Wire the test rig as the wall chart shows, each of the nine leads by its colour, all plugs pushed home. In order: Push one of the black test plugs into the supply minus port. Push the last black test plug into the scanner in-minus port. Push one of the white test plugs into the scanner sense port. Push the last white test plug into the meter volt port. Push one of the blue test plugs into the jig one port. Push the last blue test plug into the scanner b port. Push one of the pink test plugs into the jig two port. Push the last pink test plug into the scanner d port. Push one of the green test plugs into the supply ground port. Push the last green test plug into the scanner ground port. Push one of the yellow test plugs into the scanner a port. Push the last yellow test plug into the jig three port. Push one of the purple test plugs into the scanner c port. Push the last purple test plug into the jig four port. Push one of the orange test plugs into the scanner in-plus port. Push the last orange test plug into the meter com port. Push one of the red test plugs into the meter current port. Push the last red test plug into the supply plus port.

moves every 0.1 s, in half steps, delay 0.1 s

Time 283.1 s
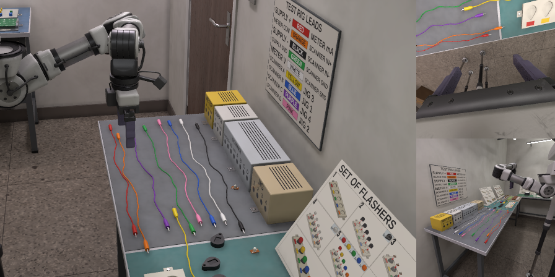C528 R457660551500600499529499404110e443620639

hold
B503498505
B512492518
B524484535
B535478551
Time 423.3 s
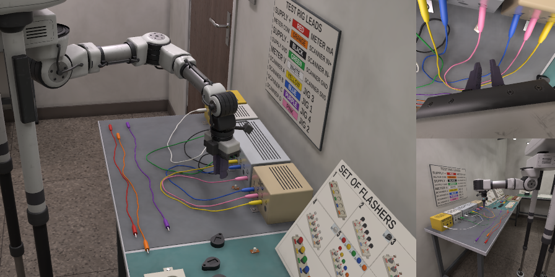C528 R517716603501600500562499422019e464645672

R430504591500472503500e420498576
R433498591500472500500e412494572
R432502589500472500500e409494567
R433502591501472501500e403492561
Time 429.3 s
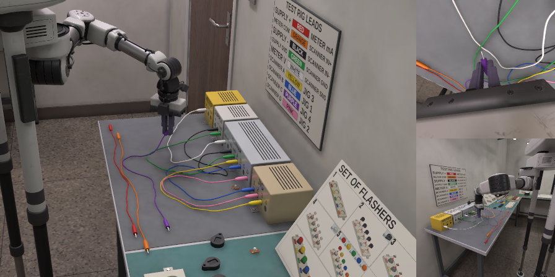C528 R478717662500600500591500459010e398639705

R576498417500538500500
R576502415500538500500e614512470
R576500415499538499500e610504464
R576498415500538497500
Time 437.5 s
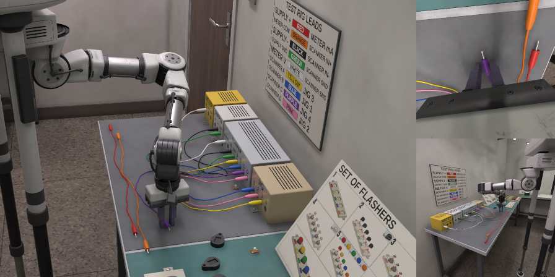C528 R482735561500600500408500461019e477653648

hold
R497500500e501494496
R497480500e501482501
R500458500500498500500
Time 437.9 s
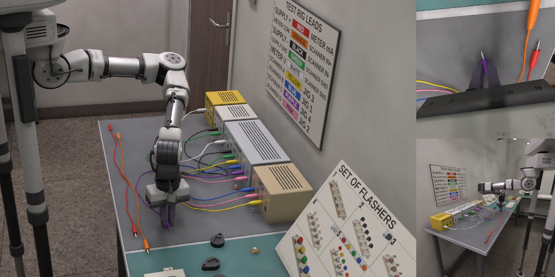C528 R482735561500600500408500461010e477652648

R513444501500490500500
R524444503500484500500
R531458504500478500500
R536472505500474500500
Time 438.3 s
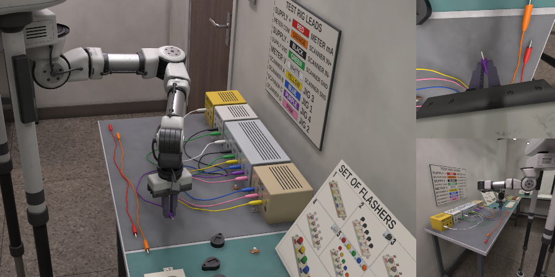C528 R484725561500600500411500455010e477647649

R541478505500470500500e500488500
R551480505500466500500e501486499
R554484505500462500500
R554488505500460500500
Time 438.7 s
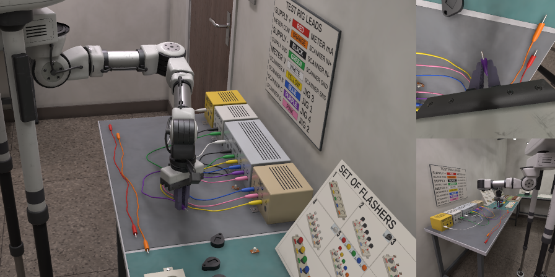C528 R492720562500600500420500439010e477645650

R556488506500462500500
R553494507500462500500
R553498507500462500500e504500490
R554500505501462499500e504498490
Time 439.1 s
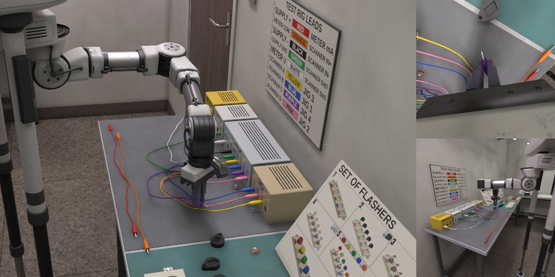C528 R505717563499600500444499417010e478645649

R554500505500462497500e504500490
R554500505499460499500e504504490
R556500506500460500500e505504486
R554500505500462500500e507504480
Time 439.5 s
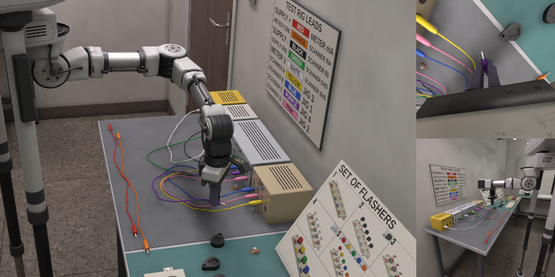C528 R516717565500600500469500405010e479645646

R554500505500462500500e506502481
R553502507500462500500e505504483
R552508508500462500500e507508477
R549520506501462499500e504508480
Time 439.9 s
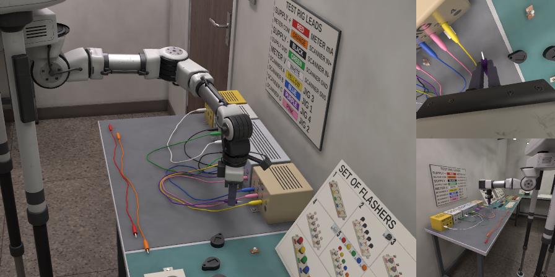C528 R528717566499600500497500400010e480646642

R542536507500466497500
R534548506499472499500
R533536508500484500500
R529516507500494500500
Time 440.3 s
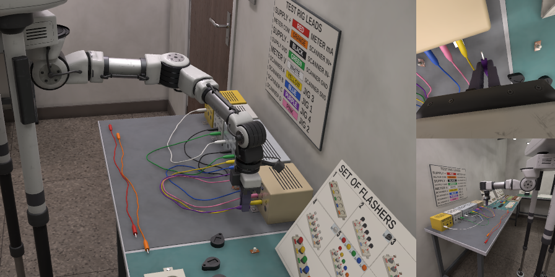C528 R536724568500600500522500402010e481650638

R517502505
R506500502
hold
hold
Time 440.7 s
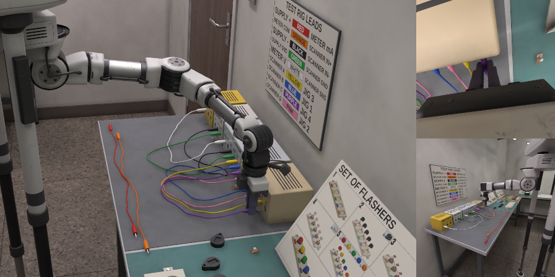C528 R540726569500600500525500403010e481652635

R507500501
R513500503
R516500503500498500500
R517500505
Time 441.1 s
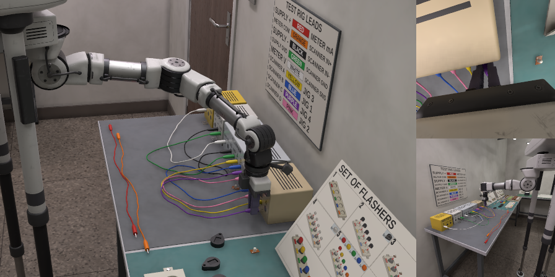C528 R542726569500600500525500403010e482652635

R517500505501500499500
R520500504
R523500504
R524500506e505496483
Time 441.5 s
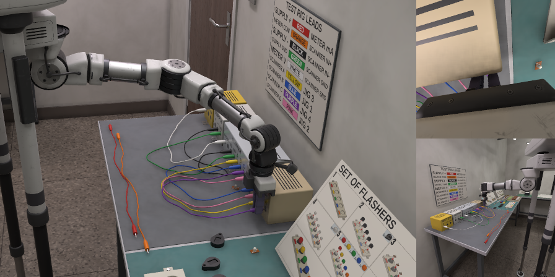C528 R546726570500600500526500403010e482652632

R523500504e502494489
R523500504e501494493
hold
R516500503
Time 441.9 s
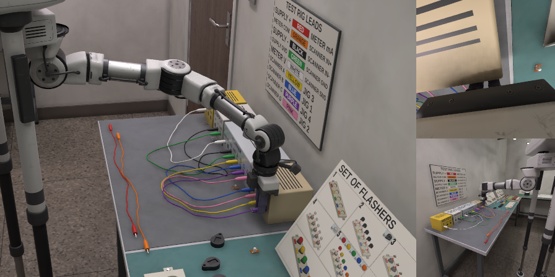C528 R547726571499600500525501403010e482652630

R507500501
R499500499
hold
R499500499
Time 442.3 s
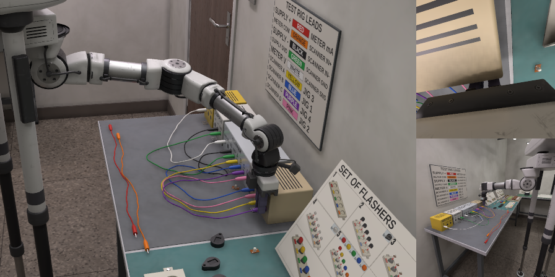C528 R547726571500600500525500403010e482652631

R499500499
hold
R499500499500500500510
R499500499500500500509
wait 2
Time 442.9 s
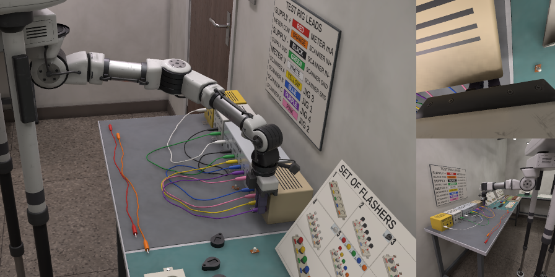C528 R547727571501600500525500403012e482652632

R499496501
R496480499500502500500
R491462498500504500500
R480458496500508500500
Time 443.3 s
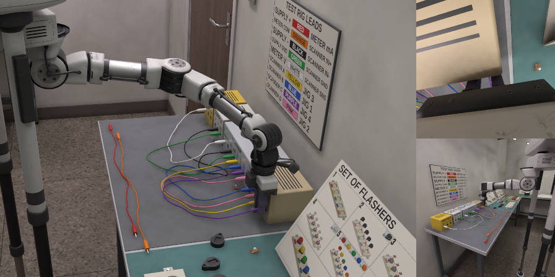C528 R546725570501600500525500403019e482651632

R468466493500516500500
R458478487500524500500e496482523
R449486482500528503500e497484516
R442492478501532501500
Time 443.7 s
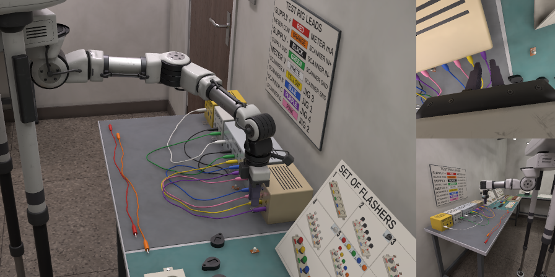C528 R540718568501600500514500401019e482647636

R439496473500536500500
R436502473500538500500
R439500473499536501500e499498507
R439502473501536501500e500492503
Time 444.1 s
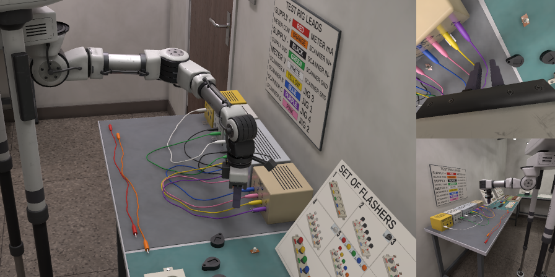C528 R528717563501600500489500401019e481646640

R439500473501536501500
R437500471500536500500
R439500473499536501500
R437502474499538501500e501496496
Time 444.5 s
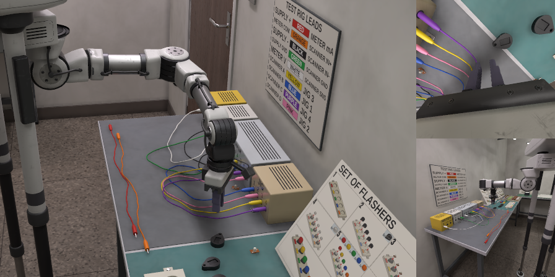C528 R515717557501600500463500407019e481645640

R439502473500538500500
R437502471500536500500
R437502471501536501500
R439500473501536501500
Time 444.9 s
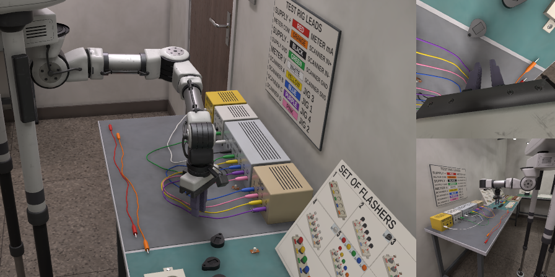C528 R502717551501600500439500421019e481645638

R439500473500536500500e505494483
R439500473500536500500e505494483
R437500474500536500500e504498480
R439502473499536501500e504500477
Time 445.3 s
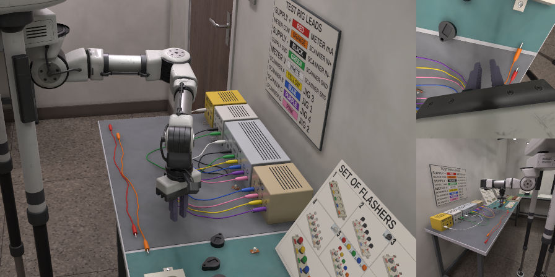C528 R489717545501600500420501440019e482644634

R439502473499536501500
R440502474500534500500
R446502476501532501500
R459500483501524501500
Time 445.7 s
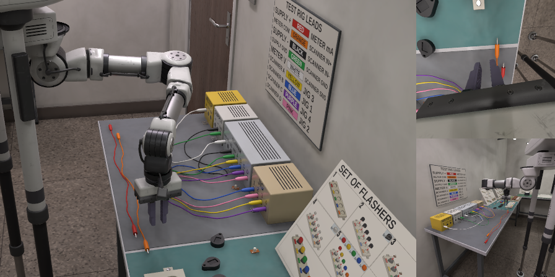C528 R476717540500600500407500462019e483645629

R475500489500516500500
R487500494
hold
hold
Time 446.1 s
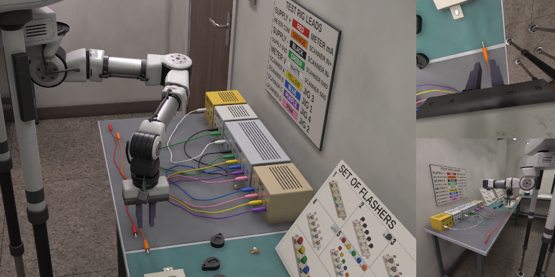C528 R470717537500600500403500475019e484645625

hold
R503524500
R504550498
R504566498
R503570497e497534492
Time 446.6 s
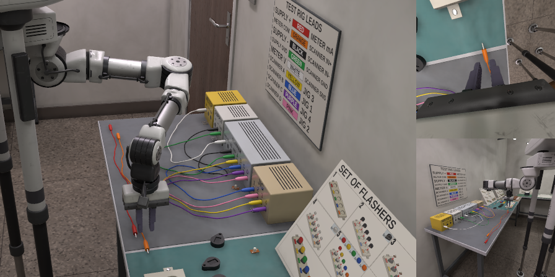C528 R470722537500600500403500474019e483648625

R501558499e497528495
R500540500e498516496
R500520500
hold
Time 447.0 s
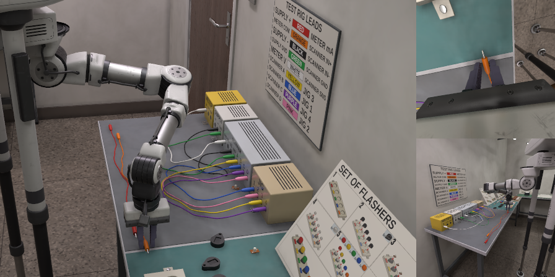C528 R470734536500600500403500474019e483654623

hold
R500504500500500500481
hold
hold
hold
